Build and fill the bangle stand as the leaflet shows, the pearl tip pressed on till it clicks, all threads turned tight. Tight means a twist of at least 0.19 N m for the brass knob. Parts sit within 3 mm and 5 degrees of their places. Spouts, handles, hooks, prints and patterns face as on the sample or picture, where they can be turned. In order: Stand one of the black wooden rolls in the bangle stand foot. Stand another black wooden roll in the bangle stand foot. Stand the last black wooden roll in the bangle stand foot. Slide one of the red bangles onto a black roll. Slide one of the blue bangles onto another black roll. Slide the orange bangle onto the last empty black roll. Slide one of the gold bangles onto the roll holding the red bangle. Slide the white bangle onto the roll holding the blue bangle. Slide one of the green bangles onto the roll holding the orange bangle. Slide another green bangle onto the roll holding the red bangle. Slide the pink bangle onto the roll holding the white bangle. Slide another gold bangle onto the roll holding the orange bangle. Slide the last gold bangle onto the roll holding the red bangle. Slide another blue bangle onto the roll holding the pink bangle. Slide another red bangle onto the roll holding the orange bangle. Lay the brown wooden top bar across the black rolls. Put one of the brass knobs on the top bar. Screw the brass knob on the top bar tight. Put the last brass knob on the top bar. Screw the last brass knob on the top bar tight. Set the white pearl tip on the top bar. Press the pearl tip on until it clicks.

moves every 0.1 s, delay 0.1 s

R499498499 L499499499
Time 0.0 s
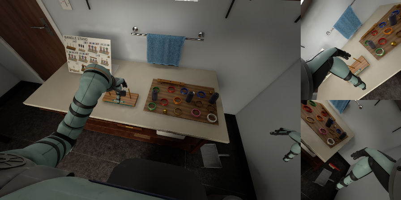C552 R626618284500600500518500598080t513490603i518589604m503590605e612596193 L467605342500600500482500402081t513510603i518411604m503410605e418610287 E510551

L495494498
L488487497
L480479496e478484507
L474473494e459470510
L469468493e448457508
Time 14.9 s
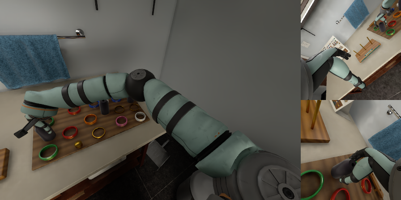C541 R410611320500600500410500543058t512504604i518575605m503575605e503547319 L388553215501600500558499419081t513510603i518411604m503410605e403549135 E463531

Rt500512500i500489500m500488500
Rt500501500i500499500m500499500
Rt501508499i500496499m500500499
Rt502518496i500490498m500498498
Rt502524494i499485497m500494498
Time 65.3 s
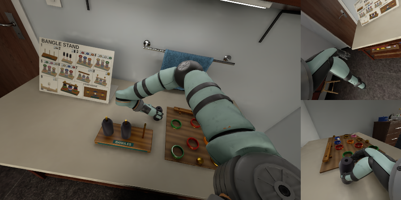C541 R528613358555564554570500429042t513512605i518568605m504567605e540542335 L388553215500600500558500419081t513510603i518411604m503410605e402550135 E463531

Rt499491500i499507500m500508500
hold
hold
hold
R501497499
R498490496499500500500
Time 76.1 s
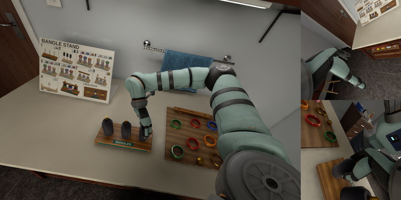C541 R510608323500600499539499408036t512514605i518563606m503561605e566542334 L388553216500600500558500419081t513510603i518411604m503410605e403550135 E463531

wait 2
R501499500t502513498i499491498m501496499
Rt501500500i500500501m500499500
Rt500499500i500501500m500501500
R501497500t500499500i500501500m500502500
R501488500t500499500i500502500m500502500
R502478499t500498500i500502500m500503500
R509474498501500499500t501493500i500508500m500509500
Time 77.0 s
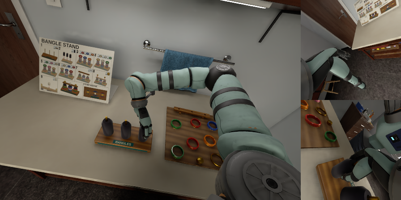C541 R510606323500600499539499408041t512511605i518566606m503564605e567541334 L387553216500600500558500419081t513510603i518411604m503410605e402550135 E463531

R520477498501500498500t501489500i500512500m500514500
R535491498501500496500t501489500i500512500m500513500
R547506498502500493500
R552513498503499492500t500497500
R553515497503499492500
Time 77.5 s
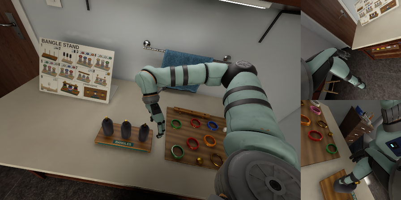C541 R525600323506600502539500408067t512499605i518579606m503578606e578536330 L387553216500600500558500419081t513510603i518411604m503410605e402550135 E463531

R552516497503500491500
R552517497503500491500
R550517497503500491500
R548517497503500492500
R541516497502500493500
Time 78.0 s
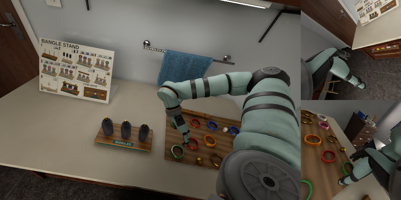C541 R553609322521597508539499408068t512499605i518580606m503579605e593534321 L387553216500600500558500419081t513510603i518411604m503410605e402550135 E463531

R533514498502499495500
R522512498501499497500
R513510499501500498500
R506505499
hold
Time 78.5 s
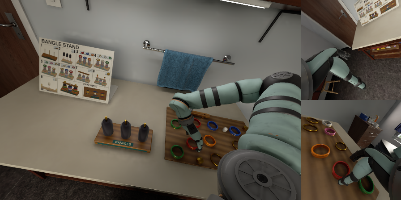C541 R569617321529595510540498408068t512499605i518580606m503579605e599535317 L387553216500600500558500419081t513510603i518411604m503410605e402550135 E463531

hold
hold
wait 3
R503507501
R506514502
R506514502
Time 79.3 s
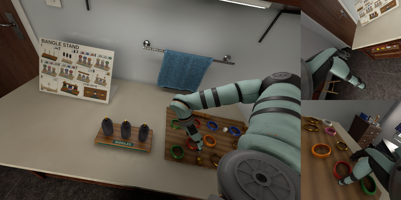C541 R570619321529595511540498408068t512499605i518580606m503579605e599535317 L387553216500600500558500419081t513510603i518411604m503410605e402550135 E463531

R505511501
R502506500500500500500
hold
R501500500i500500499
hold
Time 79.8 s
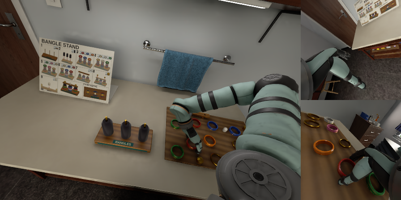C541 R571624322529595510540497408068t512499605i518579606m504579605e598537318 L387553216500600500558500419081t513510603i518411604m503410605e402550135 E463531

Rt500501499m500497500
Rt500507500i500495500m500495500
Rt500509500i500494500
Rt500505500i500494500m500495500
Rt500504500i500495500m500495500
Rt500503500m500494500
Rt500499500i500499500
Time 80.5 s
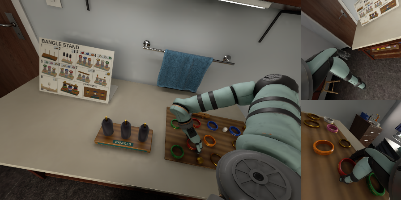C541 R571624322529595510540497408057t512506605i518573605m504578605e598537318 L387553216500600500558500419081t513510603i518411604m503410605e402550135 E463531

hold
hold
Rm500495500
hold
hold
Rm499495501
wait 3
Rm500495500
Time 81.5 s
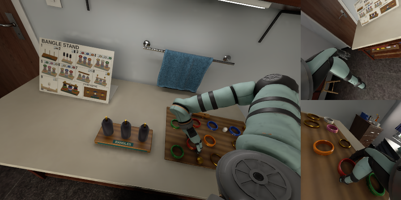C541 R571624322529595510540497408057t512504605i518573605m504576605e598537319 L387553216500600500558500419081t513510603i518411604m503410605e402550135 E463531

Rm500498500
Rt501507500i500494500
Rt501515500i499490500m500495500
Rt501521498i499486499m499492499
Rt501519498
Ri500484499m499491500
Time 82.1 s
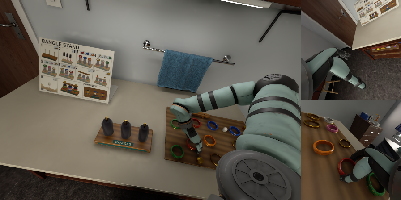C541 R571624322529595510540497408052t512508605i518572605m504574605e598537319 L387553216500600500558500419081t513510603i518411604m503410605e402550135 E463531

Rt502518498m500493500
hold
R501499500
R501492501
R499484501
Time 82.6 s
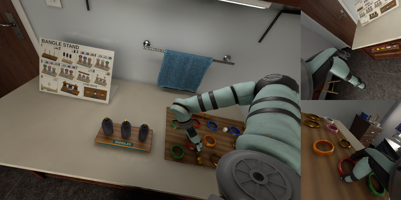C541 R571623322529595510540497408051t512508605i518572605m504572605e598537318 L387553216500600500558500419081t513510603i518411604m503410605e402550135 E463531

R490477500
R479473500
R468472501
R460472502e478498516
R456472502
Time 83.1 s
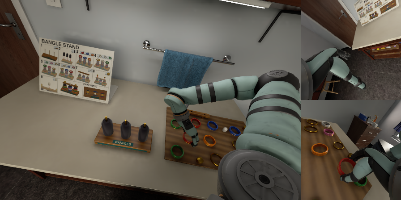C541 R560610323529595511540498408051t513508605i518572605m504572605e596535319 L387553216500600500558500419081t513510603i518411604m503410605e402550135 E463531

R455473502
R454473502
R454473502
R454475502
R453477502
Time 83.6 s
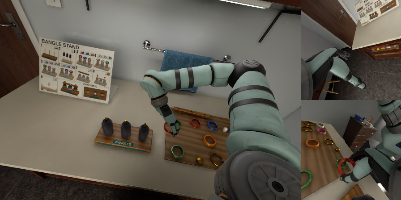C541 R534596324529595510540498408051t513508605i518572605m504572605e580534329 L387553216500600500558500419081t513510603i518411604m503410605e402550135 E463531

R453478502
R452480503
R450484503
R450488502
R449493502
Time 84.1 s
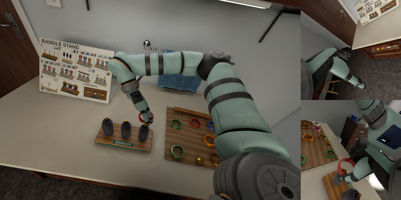C541 R507585326530595510539497408051t513508605i518572605m504572605e555532334 L387553216500600500558500419081t513510603i518411604m503410605e402550135 E463531

R449498503
R451504503
R454508503
R461510503
R469510503
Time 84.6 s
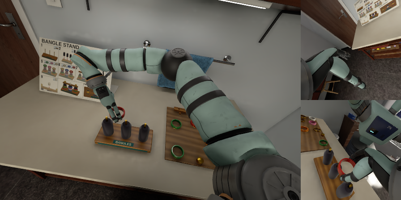C541 R480587327530595510539497408051t513508605i518572605m504572605e527534331 L388553216500600500558500419081t513510603i518411604m503410605e403550135 E463531

R480509502t500519497i499485498m500496499
R489507501
R496504501
R500501501t502519498i499487499
Rt502516499i499489499m500497500
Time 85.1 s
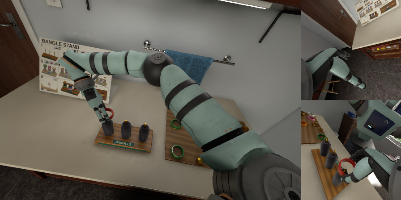C541 R470591328529595510540498408051t511507604i518571605m504572605e514537326 L388553216500600500558500419081t513510603i518411604m503410605e403550135 E463531

Rt502513499i499490499m500498500
Rt502512499i499491499m500499500
hold
Ri500490499
Rt501513499
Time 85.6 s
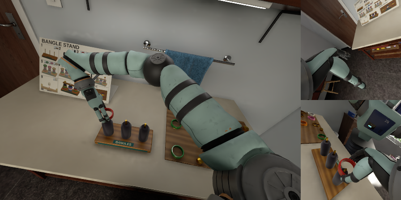C541 R470591329529595510540498408052t512507604i517572605m504572605e514537326 L388553216500600500558500419081t513510603i518411604m503410605e403550135 E463531

hold
hold
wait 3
R503499499
hold
hold
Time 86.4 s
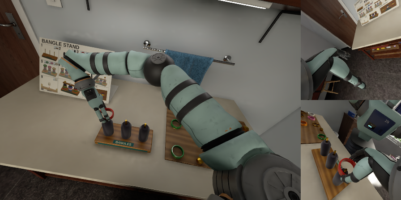C541 R471591329529595510539498408052t512507604i518572605m504572605e515537326 L388553216500600500558500419081t513510603i518411604m503410605e403550135 E463531

hold
R501508499
R501518499
R502526500
R502531500
R502533499
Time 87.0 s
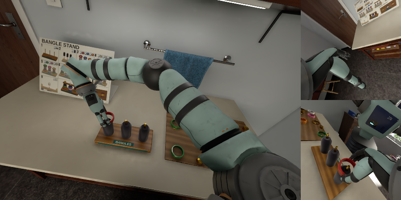C541 R471598329529595510540498408052t512507604i518572605m504572605e514542327 L388553216500600500558500419081t513510603i518411604m503410605e403550135 E463531

R501532499501500499500
R501527499502500496500
R501522498503500493500
R500517499503500493500
R500512499503500495500
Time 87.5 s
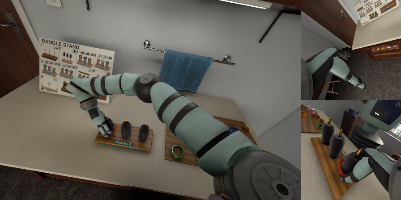C541 R471615328536593512539497408052t512507604i518572605m504572605e509552323 L388553215500600500558500419081t513510603i518411604m503410605e403550135 E463531

R501506499
hold
hold
hold
Rt501509500i499492500
